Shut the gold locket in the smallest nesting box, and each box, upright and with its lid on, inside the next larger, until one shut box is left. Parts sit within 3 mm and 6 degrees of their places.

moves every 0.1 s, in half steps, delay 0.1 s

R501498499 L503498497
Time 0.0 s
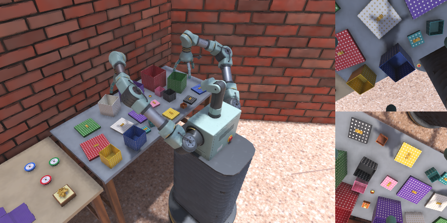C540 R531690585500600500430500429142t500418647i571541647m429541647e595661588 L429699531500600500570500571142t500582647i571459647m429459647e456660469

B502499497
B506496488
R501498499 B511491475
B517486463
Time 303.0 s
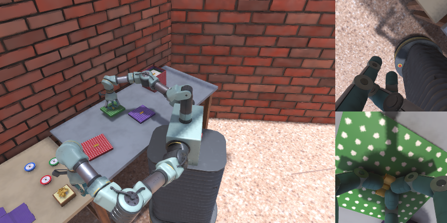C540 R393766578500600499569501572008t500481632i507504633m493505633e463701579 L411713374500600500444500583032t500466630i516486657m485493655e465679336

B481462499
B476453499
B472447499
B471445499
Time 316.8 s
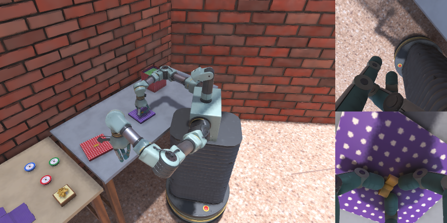C540 R449776570500600500571500430020t500482632i515509632m485509632e496715623 L444713419500600500445500583032t500466630i516486657m485493655e498679381

R501504501t500499500i500499500m500499500
Rt500501498i497498497m504497497
Rt500504497i494496495m507495495
Ri494496496
Rt500505498
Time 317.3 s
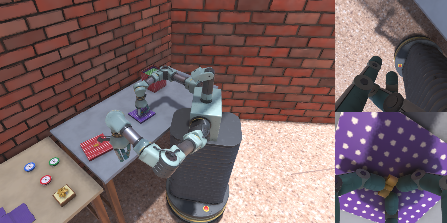C540 R449776570500600500571500430015t500483631i512508631m487508631e496715623 L444713419500600500445500583032t500466630i516486657m485493655e498679381

R503502503i496495498m504495498
Ri497495498
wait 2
R501486501
R503472503
R501438501t500506498i498494498m503494497
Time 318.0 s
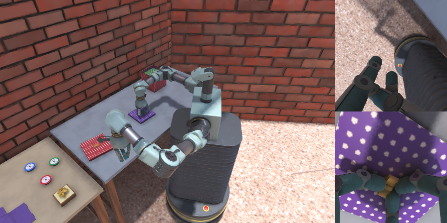C540 R449776570500600500571500430012t500484631i510508631m489508631e496715623 L444713419500600500445500583032t500466630i516486657m485493655e498679381

R503406500
R503374500
R504358504
R506352522
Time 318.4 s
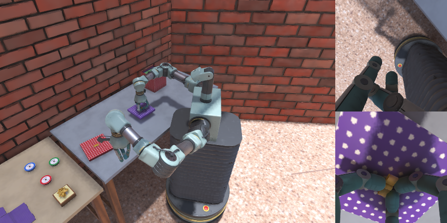C540 R449762571500600500571500430012t500483632i510507631m490508631e496706623 L444713419500600500445500583032t500466630i516486657m485493655e498679381

R511360546
R520390584500498500500
R525424617
R530458640t500506497m502493497
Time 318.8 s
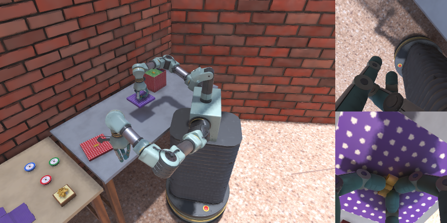C540 R450739577500600500571500430012t500483632i510507631m490508631e502691624 L444713419500600500445500583032t500466630i516486657m485493655e498679381

R531480652500498500500
R532492653
R532496653500496500500
R532496653i499494497m501494497
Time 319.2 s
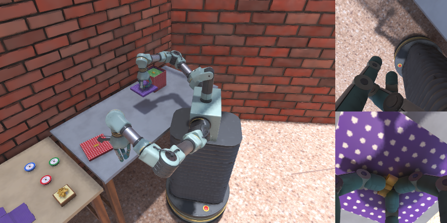C540 R455734602500600500572500431012t500483632i510507631m490507631e516689635 L444713419500600500445500583032t500466630i516486657m485493655e498679381

R532496653
R532496653501498501500
R532496653
R532496653501496501500
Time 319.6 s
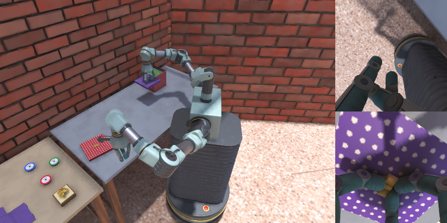C540 R460734628500600499573500432012t500483632i510507631m490507631e528690641 L444713419500600500445500583032t500466630i516486657m485493655e498679381

R532496650i500493497m501493497
R530496646
R529494636
R527494618503498500500
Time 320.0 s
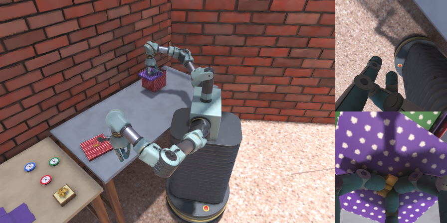C540 R465734654499600499574500433012t500483632i510507631m490507631e534690643 L444713419500600500445500583032t500466630i516486657m485493655e498679381

R522496597
R513504565
R508510538
R506510517
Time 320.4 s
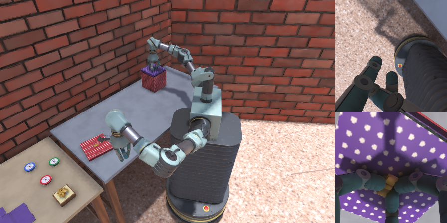C540 R469734672499600500575500434012t500483632i510507631m490507631e531689642 L444713419500600500445500583032t500466630i516486657m485493655e498679381

hold
hold
hold
hold
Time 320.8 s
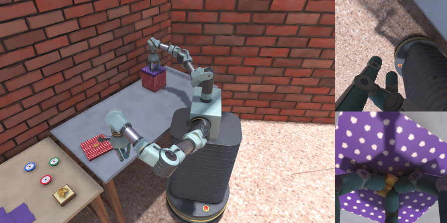C540 R469735675499600500575501434012t500483632i510507631m490507631e531690642 L444713419500600500445500583032t500466630i516486657m485493655e498679381

hold
R501498496
R501496493
hold
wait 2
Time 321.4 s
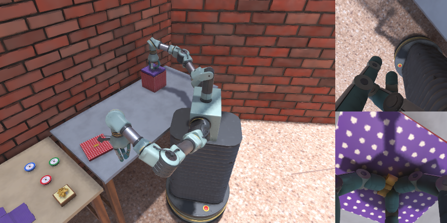C540 R469735674499600500575501434012t500483632i510507631m490507631e531690642 L444713419500600500445500583032t500466630i516486657m485493655e498679381

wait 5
R503474500
R501446499t500507496i500494498
R495404490
R485382478500498500500
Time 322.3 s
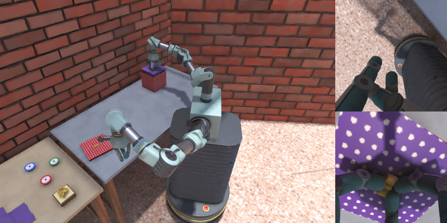C540 R469732674499600500575501434012t500483632i510507631m490507631e530688641 L444713419500600500445500583032t500466630i516486657m485493655e498679381

R457398446
R428438416
R407492394
R400530387
